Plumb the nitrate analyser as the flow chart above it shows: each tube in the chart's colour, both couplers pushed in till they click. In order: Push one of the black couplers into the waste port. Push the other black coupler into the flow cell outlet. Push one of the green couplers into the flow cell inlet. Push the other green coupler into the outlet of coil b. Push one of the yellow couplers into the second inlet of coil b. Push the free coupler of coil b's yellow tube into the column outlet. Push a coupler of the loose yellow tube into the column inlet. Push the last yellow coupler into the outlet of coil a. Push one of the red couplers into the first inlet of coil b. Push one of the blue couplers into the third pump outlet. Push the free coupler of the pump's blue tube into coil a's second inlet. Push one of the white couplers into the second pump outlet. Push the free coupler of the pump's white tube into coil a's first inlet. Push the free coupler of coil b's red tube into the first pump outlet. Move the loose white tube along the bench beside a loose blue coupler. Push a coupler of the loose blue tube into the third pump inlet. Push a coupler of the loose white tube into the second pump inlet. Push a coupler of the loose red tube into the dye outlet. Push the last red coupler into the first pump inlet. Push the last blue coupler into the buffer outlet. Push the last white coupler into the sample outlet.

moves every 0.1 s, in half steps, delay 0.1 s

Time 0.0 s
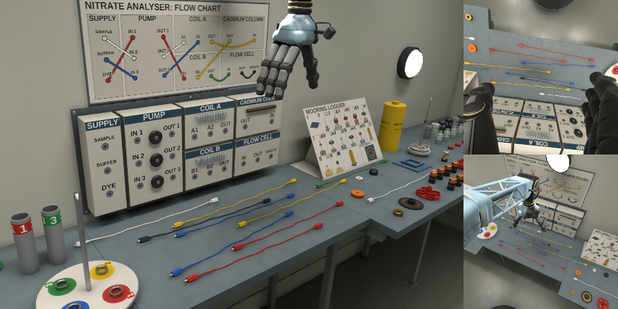C522 R539550500500600500427500432152t500408676i530590678m500590678r470590678e607453411

hold
Ri500503499r500503499
Ri500513494r500513494
Ri500520490r500520490
Ri500527483r500527483
Ri500521485r500521485
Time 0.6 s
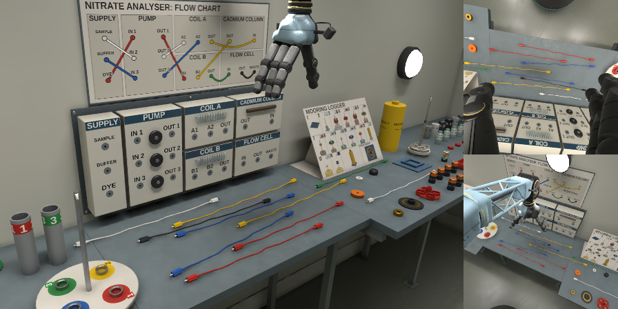C522 R539550500500600500427500432152t500407676i530610668m500590678r470610668e607453411

Ri500513489r500513489
Ri500507494r500507494
hold
hold
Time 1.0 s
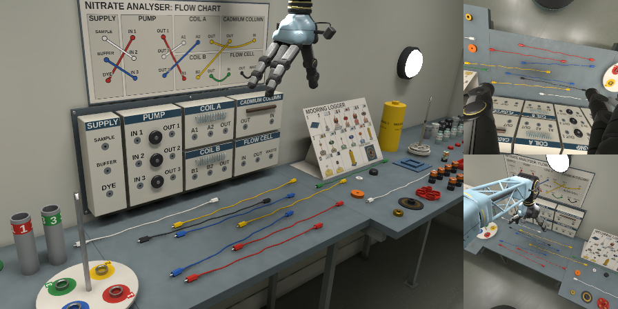C522 R539550500500600500427500432152t500407676i530625657m500590678r470625657e607453411

Rt500504500m500497500
Rt500507500m500493500
Rt500510500m500490500
Rt500510499m500490499
Rt500509499m500490499
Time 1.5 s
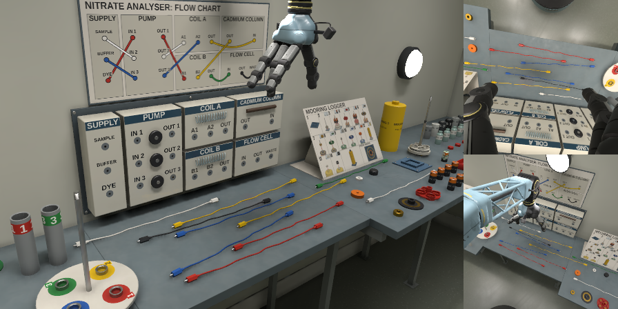C522 R539550500500600500427500432141t500416676i530625657m500581679r470625657e607453411

Rt500508500m500490500
Rt500507500m500490500
Rt500506500m500490500
Rt500507500m500489500
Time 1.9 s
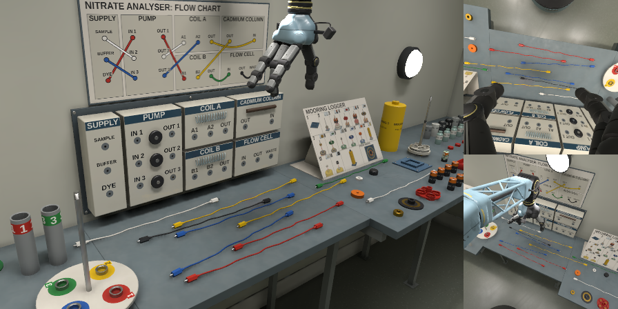C522 R539550500500600500427500432119t500426676i530625657m500568678r470625657e607453411

Rt500507500m500489500
Rt500508499m500489500
Rt500509499m500489500
Rt500509500m500489498
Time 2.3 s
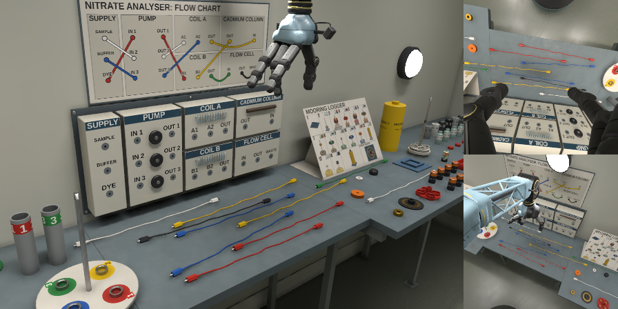C522 R539550500500600500427500432097t500434676i530625657m500554678r470625657e607453411

Rt500509500m500488492
Rt500509500m500488487
Rt500509500m500490485
Rt500509499m500491490
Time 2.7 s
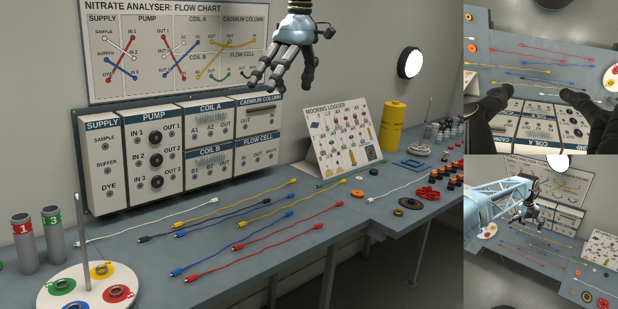C522 R539550500500600500427500432071t500444676i530625657m500538667r470625657e607453411

Rt500510494m500491495
Rt500511489m500490499
Rt500511485m500489499
Rt500510487m500495500
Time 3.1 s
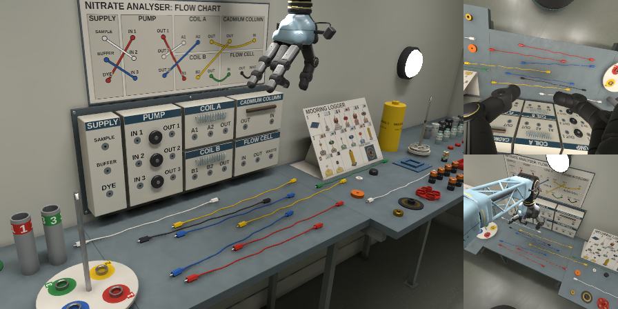C522 R539550500500600500427500432046t500458668i530625657m500527660r470625657e607453411

Rt500510492m500495500
Rt500508497m500496500
Rt500506500
Rt500505501
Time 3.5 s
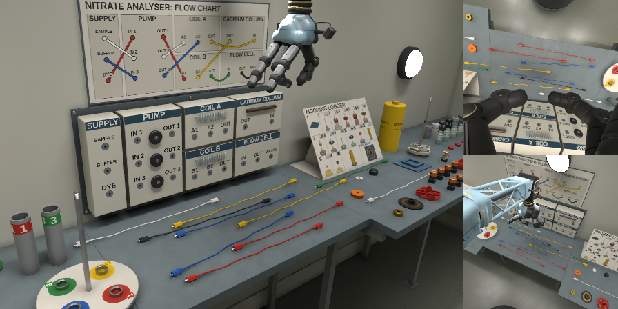C522 R539550500500600500427500432027t500469657i530625657m500520660r470625657e607453411

Rt500506501
Rt500505500
Rt500505500
Rt500505499
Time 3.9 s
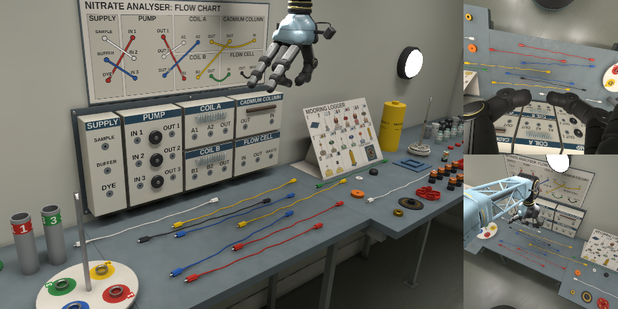C522 R539550500500600500427500432021t500475658i530625657m500519660r470625657e607453411

Rt500503498i500497502m500494497r500497502
Rt500501500i500500501m500500501r500500501
Rt500501500m500498500
Rt500501501m500503502
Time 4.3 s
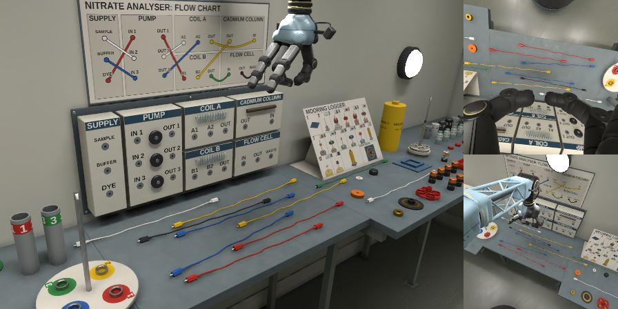C522 R539550500500600500427500432015t500479658i530624657m500517660r470624657e607453411

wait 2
B502500500
B511500500
B526500500
B541500500
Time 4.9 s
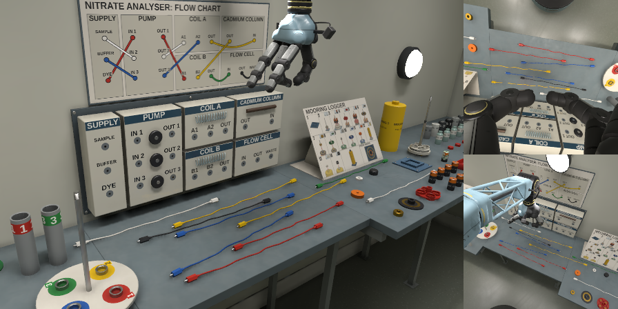C522 R537550501500600500427500432016t500479658i530624657m500519660r470624657e604453414

B549500501
B548500501
B537500500
B520500500
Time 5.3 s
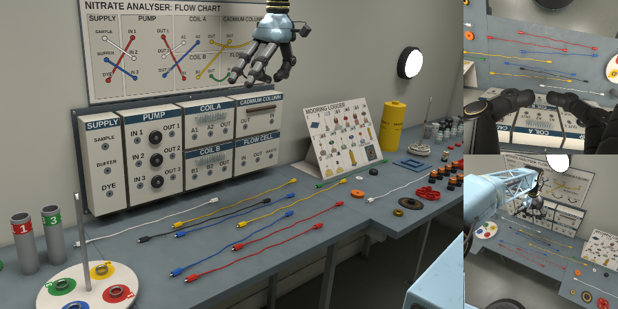C522 R524550516500600500427500432016t500479658i530624657m500519660r470624657e592453428

hold
hold
hold
hold
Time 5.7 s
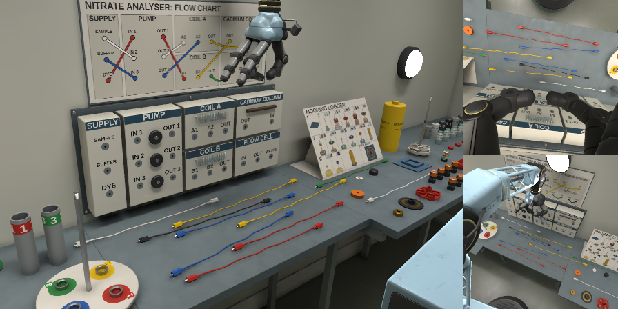C522 R522550517500600500427500432016t500479658i530624657m500519660r470624657e591453429

R502510508
R504522514500502500500
R506550523502512499500
R508574527502524499500
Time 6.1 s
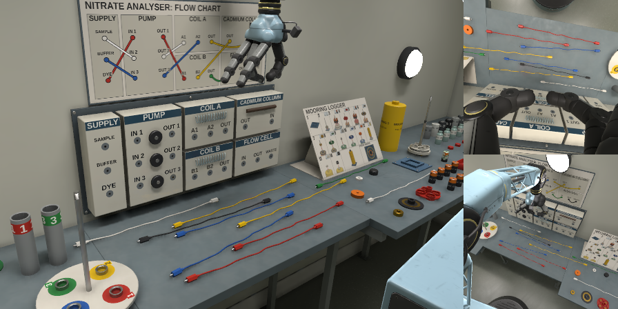C522 R522553520500600500426500433016t500479658i530624657m500519660r470624657e590454432

R507590530504540498500
R508600532505552497500
R505604531507560497500
R507606530507566497500
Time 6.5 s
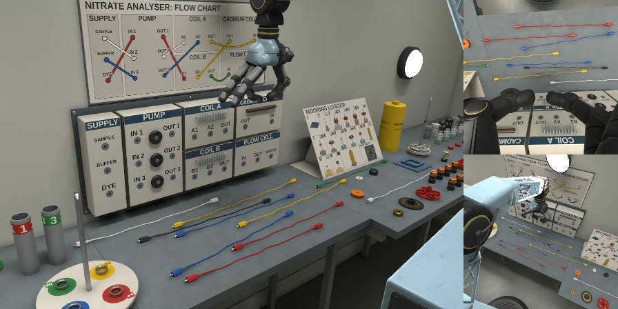C522 R524572526502600502409503458016t500479658i530624657m500519660r470624657e584459438

R507604530510570498500
R508604532511572499500
R509604529512574501500
R510606531513574500500
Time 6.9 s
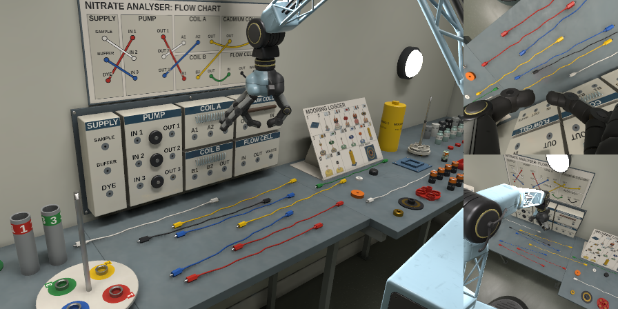C522 R525594532506600505400505508016t500479658i530624657m500519660r470624657e574467445

R507606530513574500500
R506604528513572500500
R507604530512568503500
R507606530512562503500
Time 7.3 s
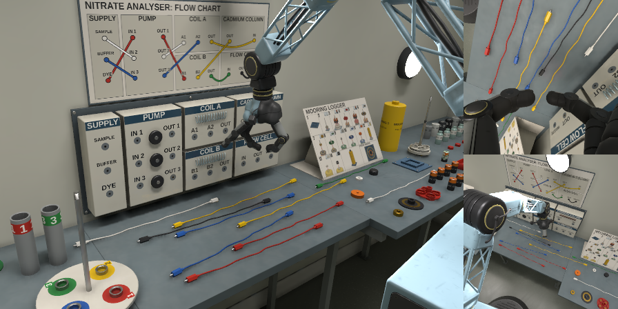C522 R527616538510599510418503557016t500479658i530624657m500519660r470624657e561478451

R509606529512554503500
R505604526510544502500
R506598523508528503500
R505588520
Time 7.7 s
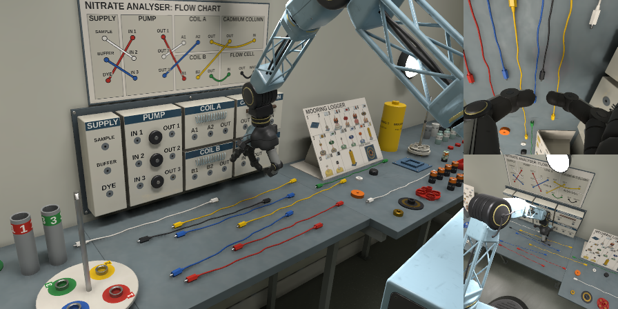C522 R529637544512599512443497582016t500479658i530624657m500519660r470624657e551492458

R503566512503502501500
R501542506
R499518503
R500506500
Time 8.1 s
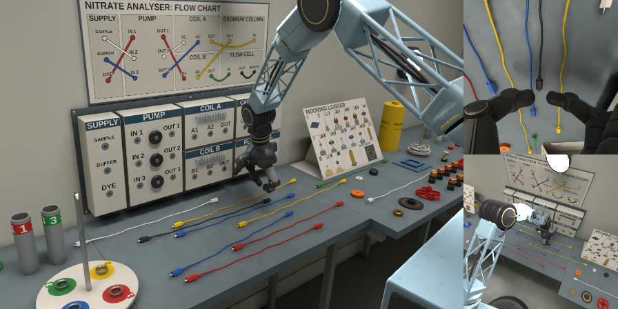C522 R529650547512598513446495584016t500479658i530624657m500519660r470624657e549499462

hold
hold
R500506500
R500516500
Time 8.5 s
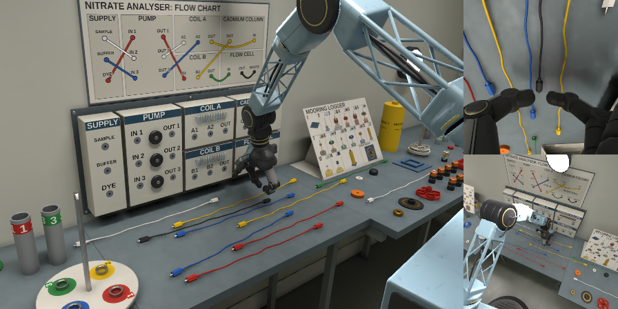C522 R529650547512598513445495584016t500479658i530624657m500519660r470624657e549499462

R502530499
R502542499500498500500
R501548497
R499548498
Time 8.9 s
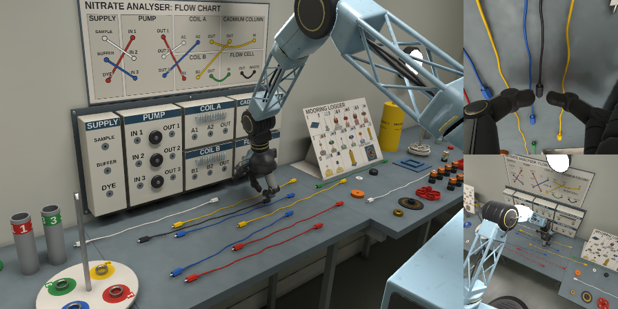C522 R529657546512598513445495583016t500479658i530624657m500519660r470624657e548504464

R500536500
R502524499
hold
R500502500
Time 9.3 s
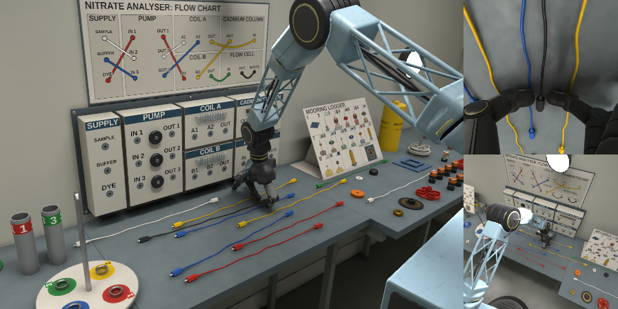C522 R529663546512598513445495583016t500479658i530624657m500519660r470624657e547508466

hold
hold
Rt500502500m500498499
Rt500505500m500494499
Rm500495500
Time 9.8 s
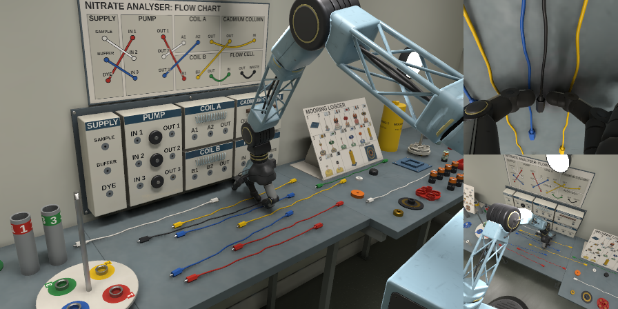C522 R529663546512598513445495583012t500481658i530624657m500517660r470624657e547508466

Rt500504500m500495500
Rt500503500m500495500
Rt500503500m500495500
Rt500503500m500495500
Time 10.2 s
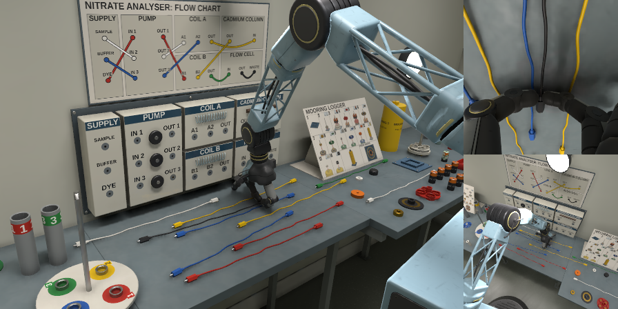C522 R529663546512598513445495583002t500485658i530624657m500510660r470624657e547508466

Rt500504500m500495500
Rt500502499m500494497
Rt500510494i500494505m500482489r500494505
Rt500518488i500493506m500472478r500493506
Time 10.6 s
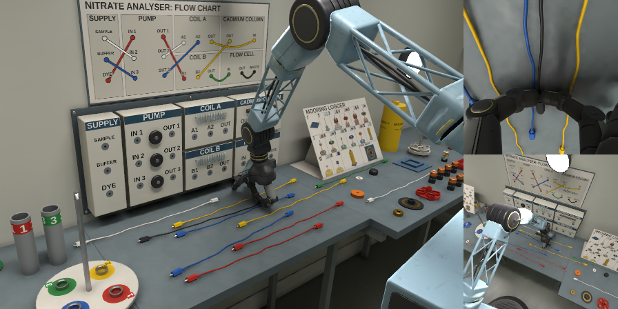C522 R529663546512598513445495583000t500487658i530623658m500508660r470623658e547508466

Rt500522484i500492506m500467471r500492506
Rt500522484i500492506m500466471r500492506
R500492500i500492506r500492506
R500482500t500521485i500492505m500467473r500492505
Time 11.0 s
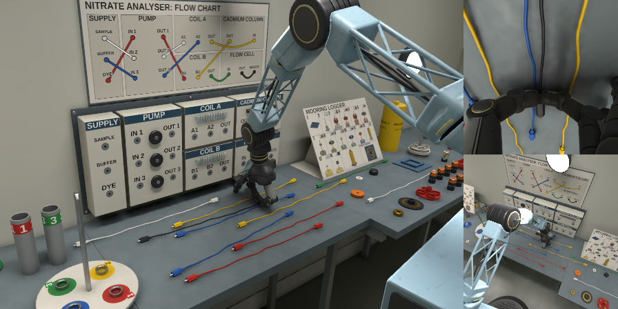C522 R529663546512598514445495583000t500488657i530613666m500508660r470613666e547507466

R500466500t500519487i500492505m500470476r500492505
R502456499t500517489i500492505m500472479r500492505
R502460499t500515490i500493504m500475482r500493504
R500474500t500515491m500476483
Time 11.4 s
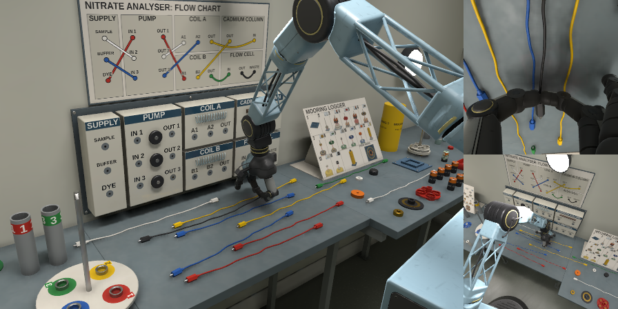C522 R529656546512598514445495583000t500488658i530604672m500508661r470603672e548502463

R498488501t500513492i500499500m500479486r500499500
Rt500511494i500503498m500482489r500503498
Rt500508495i500506497m500486491r500506497
R500500500t500506497i500507496m500489494r500507496
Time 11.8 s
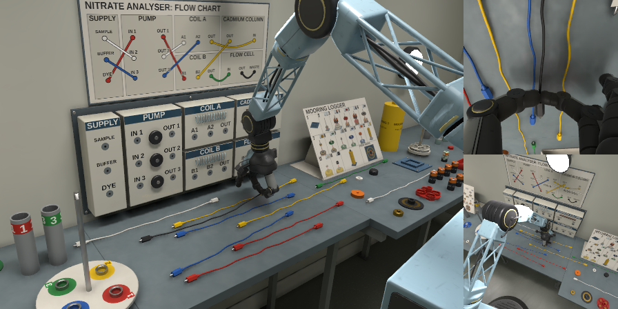C522 R529654546512598514445495583000t500487658i530605671m500508661r470605671e549501463

R503498501t500504498i500507496m500493496r500507496
R511490504500496500500i500507495r500507495
R521480508500486500500i500507496r500507496
R545472517498466501500i500505496r500506496
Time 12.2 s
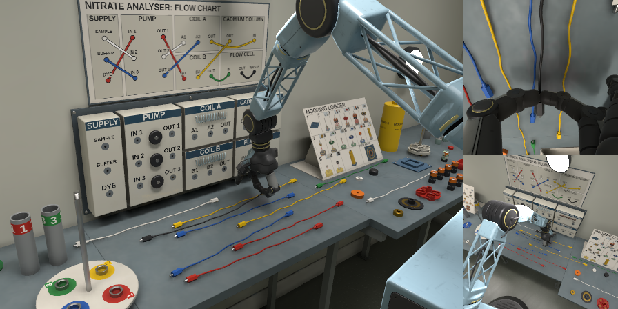C522 R531652547511598514441495581000t500487659i530614665m500508661r470614666e551499463

R567468526496448500500
R580470531494436501500i500502498
R577472533494428501500
R572472531496426500500
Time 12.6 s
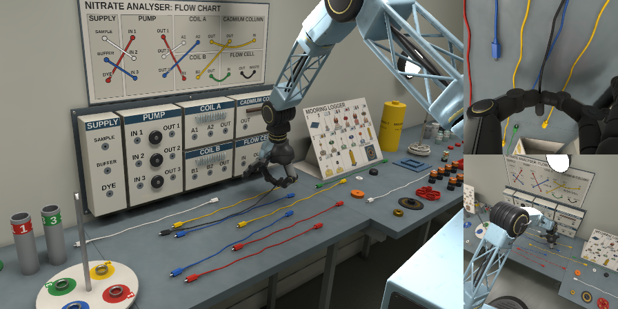C522 R545646553505599514413497549000t500487659i530617663m500508661r470617663e570493470

R564470534497426499500
R550476547498426501500
R532486564500422500500
R514496582502420499500
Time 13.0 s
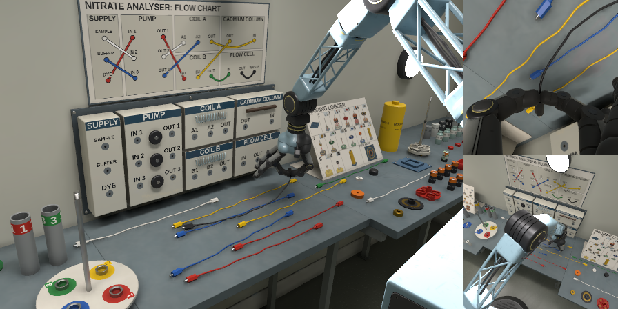C522 R555641563498599514400498497000t500487659i530618662m500508661r470617663e592492478

R497506589504420500500
R490510593504426500500
R487514592505434502500
R487512577505452502500
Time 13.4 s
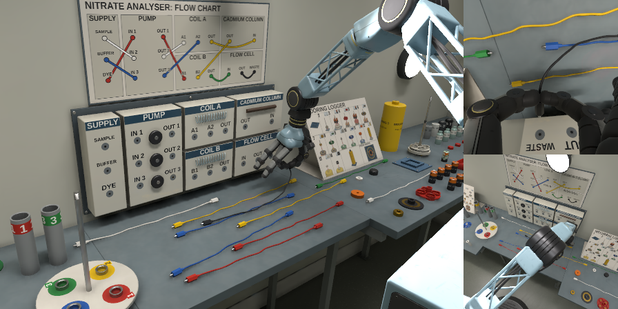C522 R554643581491599513416499446000t500487659i530618662m500508661r470617663e604507489

R489508553504476500500
R492504530
R493500510503500501500
hold
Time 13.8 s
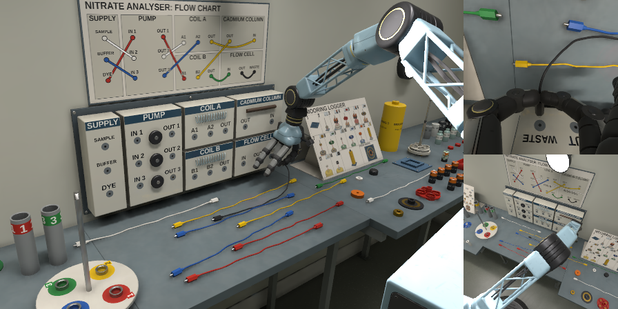C522 R552644589489599513422500437000t500487659i530618662m500508661r470617663e605515493

hold
R500500500
hold
R498498501
R492490506
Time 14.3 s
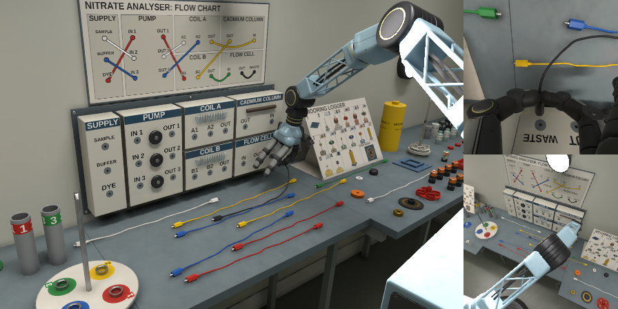C522 R552644589489598514422500438000t500487659i530618662m500508661r470617663e605514492

R486484513499498498500
R486490513
R490502511
R493508510
